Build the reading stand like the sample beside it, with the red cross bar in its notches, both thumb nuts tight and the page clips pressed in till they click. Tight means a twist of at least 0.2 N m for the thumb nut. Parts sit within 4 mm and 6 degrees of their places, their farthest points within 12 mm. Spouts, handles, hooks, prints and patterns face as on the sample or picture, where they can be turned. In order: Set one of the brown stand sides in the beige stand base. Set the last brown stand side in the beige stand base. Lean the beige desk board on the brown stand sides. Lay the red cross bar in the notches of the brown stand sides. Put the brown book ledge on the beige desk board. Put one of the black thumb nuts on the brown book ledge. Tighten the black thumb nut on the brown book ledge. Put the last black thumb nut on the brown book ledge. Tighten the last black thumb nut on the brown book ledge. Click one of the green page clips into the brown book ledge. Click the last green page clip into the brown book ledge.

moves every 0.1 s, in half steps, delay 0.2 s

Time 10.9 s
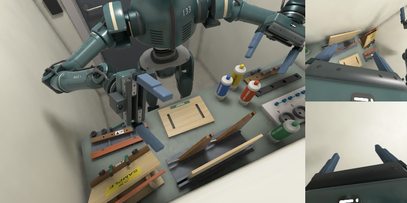C558 R496576275559489420523408530110e401612349 L577600339454559433412462527110e635624414

R460686489557518543500e498516504
R462668509553512541500e504520502
R466650524548506537500e504520502
R470628533545502532500e500512503
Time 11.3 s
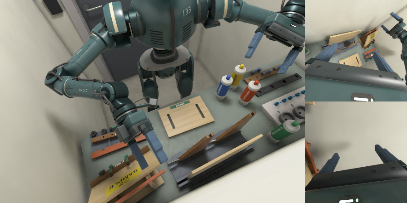C558 R488615271544539419552415488110e401617350 L577600339454559433412462527110e635623414

R471606535537500528500e501512502
R475580534530498523500
R481560528524498517500
R488540521516498513500
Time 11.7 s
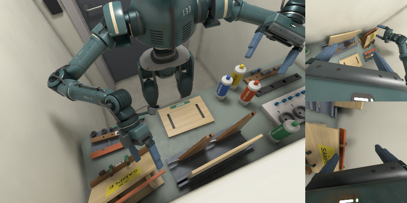C558 R482638278533567433568434467110e401619351 L577600339454559433412462527110e635623414

R494520512509498506500
R498506504
hold
hold
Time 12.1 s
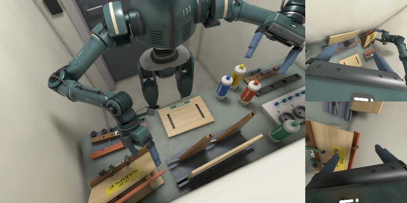C558 R481644281530574439572441463110e401620351 L577600339454559433412462527110e635623414

R511506502502502499460
R521514505508502497460
R531522510517504493460
R539526514525508490460
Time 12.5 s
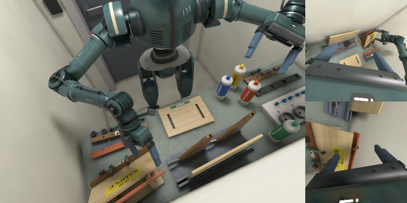C558 R483645282530575441571441461097e402620350 L577600339454559433412462527110e635623414

R546528517532510490460
R547530518535510488460
R547530518536510489460
R547532518535510490500
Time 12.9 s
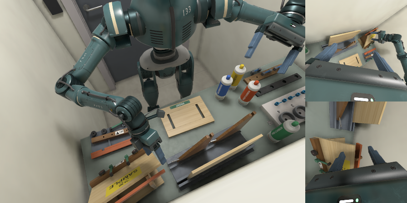C558 R492651285533584456563446445061e410622345 L577600339454559433412462527110e635623414

R547528518536512492500
R547530518537512494500
R547528518537512494500
R545530519537512496500
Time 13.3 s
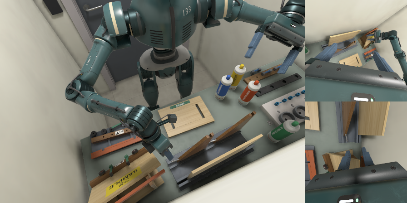C558 R501658288536590477555459427030e420625341 L577600339454559433412462527110e635623414

R545530519535514498500
R545530519536514499500
R545530519536512499500
R543528519534512500500
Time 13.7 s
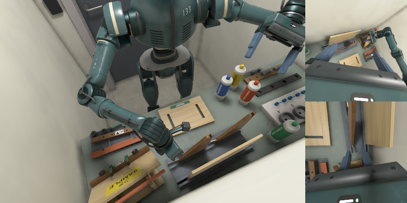C558 R511664293537593498547480414030e432627338 L577600339454559433412462527110e635623414

R538528515528510502500
R531528513521508502500
R523528508
R515526507
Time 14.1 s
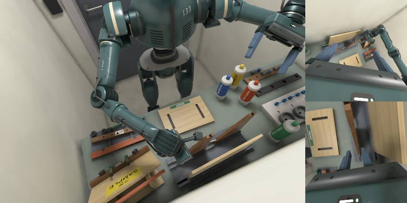C558 R519670296537592516541499409030e443629336 L577600339454559433412462527110e635623414

R507516503
hold
hold
hold
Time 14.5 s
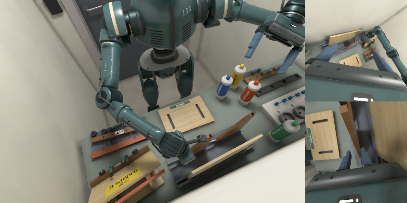C558 R521674297537591517540500408030e445631337 L577600339454559433412462527110e635623414

R509508499500500497500
R517516500499500496500
R522528504
R521536505499500498500
R522544507
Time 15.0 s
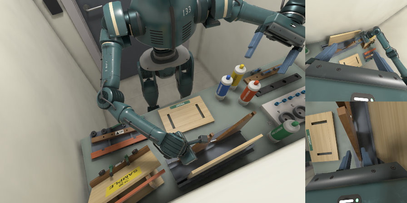C558 R524677297539591516540499408030e447632337 L577600339454559433412462527110e635623414

R520544508
R515534507
R511524505
R506512501
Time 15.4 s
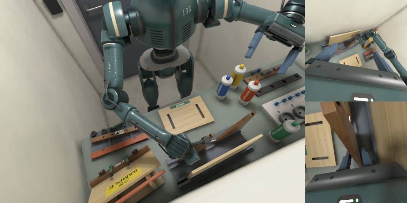C558 R528685298539591516540499408030e450636339 L577600339454559433412462527110e635623414

hold
hold
R500500500500500500469
hold
hold
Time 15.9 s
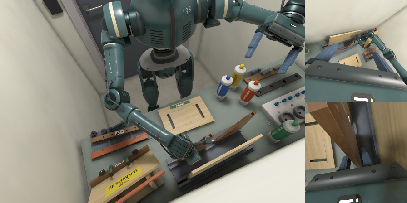C558 R529687299539591516540499408030e451637339 L577600339454559433412462527110e635623414

hold
hold
hold
R502498499
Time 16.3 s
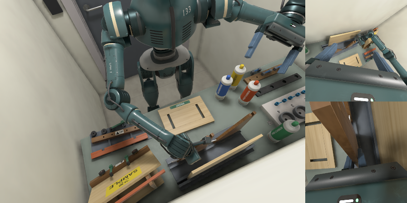C558 R529687299539591517540500408012e451637339 L577600339454559433412462527110e635623414

R502492499
R500480500
R499462498e490482492
R499448498e490474490
R499442498e490472490
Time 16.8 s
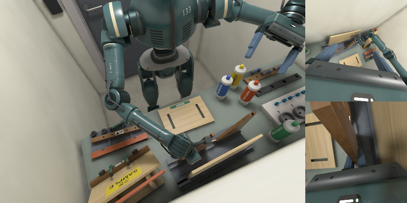C558 R529684299539591516540499408011e450635338 L577600338454559433412462527110e635623414

R500444500
R500458500
R500472500
R500488500
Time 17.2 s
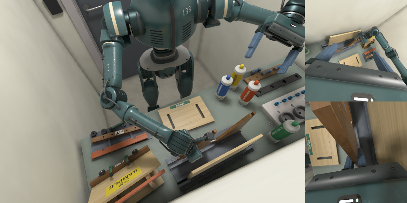C558 R529673299539591516540499408011e449630336 L577600339454559433412462527110e635623414

R500494500
hold
hold
R500492510500502500500
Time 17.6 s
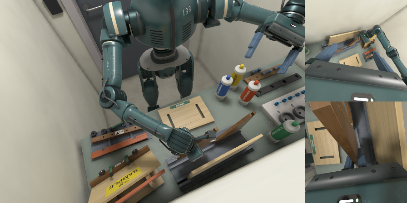C558 R529671299539591516540499409011e449629336 L577600338454559433412462527110e635623414

R499484520501506502500
R498476528501516504500
R499474533500526507500
R502474538499532508500
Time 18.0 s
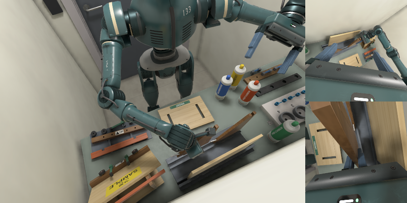C558 R529668302538591515535500406011e447629336 L577600338454559433412462527110e635623414

R505476538500536510500
R506478540500538507500
R509482540500538507500
R510488542499538506500
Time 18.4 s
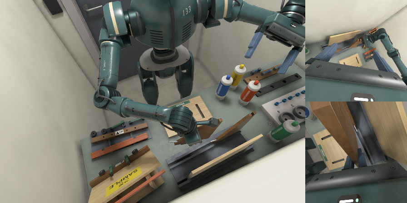C558 R529663310535594505511502401011e444629336 L577600339454559433412462527110e635623414

R515490543499538506500
R515494543499538506500
R515498543498538504500
R518504543497538502500
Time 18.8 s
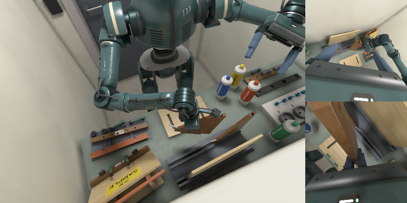C558 R532661319531595496484502401011e445629336 L577600339454559433412462527110e635623414

R518506543498538501500e520504501
R520508542498538501500
R519508541497538500500
R519512541497538500500
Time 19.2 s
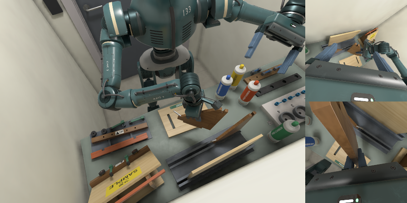C558 R536662328527596488458500409011e449631337 L577600339454559433412462527110e635623414

R519512541496538498500
R520514539495538496500
R519516541495538496500
R519516541495538496500
